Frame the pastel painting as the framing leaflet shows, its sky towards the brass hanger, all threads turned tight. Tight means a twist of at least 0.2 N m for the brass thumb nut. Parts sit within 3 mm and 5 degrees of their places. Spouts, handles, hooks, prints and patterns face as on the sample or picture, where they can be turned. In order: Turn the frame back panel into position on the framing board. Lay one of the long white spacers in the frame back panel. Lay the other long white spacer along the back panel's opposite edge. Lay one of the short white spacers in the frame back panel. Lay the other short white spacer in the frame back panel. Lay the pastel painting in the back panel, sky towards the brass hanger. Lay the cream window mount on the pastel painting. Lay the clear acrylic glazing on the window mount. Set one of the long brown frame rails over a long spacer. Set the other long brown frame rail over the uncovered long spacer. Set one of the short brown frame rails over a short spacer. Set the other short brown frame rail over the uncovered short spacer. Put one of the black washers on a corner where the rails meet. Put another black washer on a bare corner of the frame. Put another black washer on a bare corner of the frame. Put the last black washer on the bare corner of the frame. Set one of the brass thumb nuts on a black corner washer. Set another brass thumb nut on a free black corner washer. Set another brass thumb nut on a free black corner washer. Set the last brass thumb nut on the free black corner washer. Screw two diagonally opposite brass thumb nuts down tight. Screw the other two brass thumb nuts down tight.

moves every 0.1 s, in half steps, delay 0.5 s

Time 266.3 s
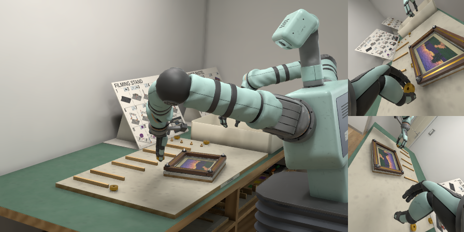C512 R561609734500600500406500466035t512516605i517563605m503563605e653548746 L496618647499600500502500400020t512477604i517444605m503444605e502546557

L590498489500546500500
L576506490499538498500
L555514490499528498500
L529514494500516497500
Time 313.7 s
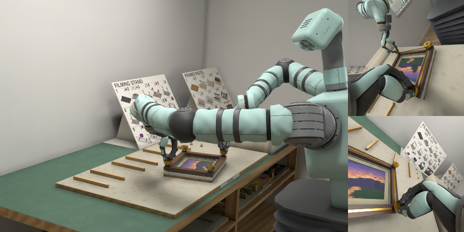C512 R550621690500600500449500586004t511529605i519544604m505546604e609551722 L499621654500600500424500435008t513472605i519451604m505451604e511574575

R502498499 L500500497
R502492499498496501500 L500494497500496500500
R500492497498460501500 L502494499500460500500i502496501
R503494497498418501500t501500500i500503501m500502501 L502494499501416502500i501497500
R506494498498398501500 L503494497501396502500i500501499
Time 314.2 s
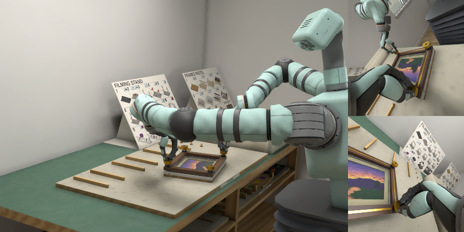C512 R550621690500600501450499586004t511529605i519545604m505547604e608550721 L499621654500600500423500436007t513472605i519452605m505451605e511574576

R506494498500394500500m500502500 L505496496503394500500i499502499e489450444
R503498497500394500500e572498517 L503498497503396500500
R502500499498396501500 L502498499502398499500i499502500
R500496500497400503500 L500496500502402499500i500501500
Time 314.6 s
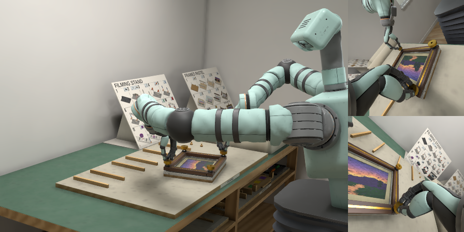C512 R549621690501600500432500574005t512529605i520547605m505548605e612551723 L498621654499600499439499421009t513471605i521448607m505450606e510574572

R500496500497408503500e506506500 L500498500503408500500
R497496500498408501500e490530503 L500496500503406500500
R499496498498400501500 L500496500501398502500
R502496496497394500500 L500498500498394501500
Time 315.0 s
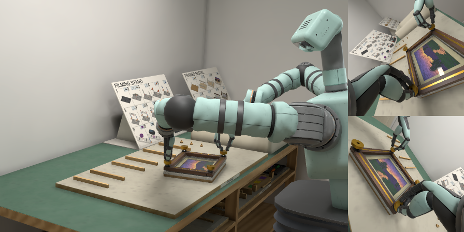C512 R550621690502600501400502504008t512529605i520549606m505550605e630555729 L499620653499600499514499401008t513471605i520449606m505450606e508563559

R502496496498392501500 L500496500498392501500
R500500494498412501500 L502498499498414501500
R500504494500456500500 L503504497498456501500
R502506496502510499500 L502506496500508500500
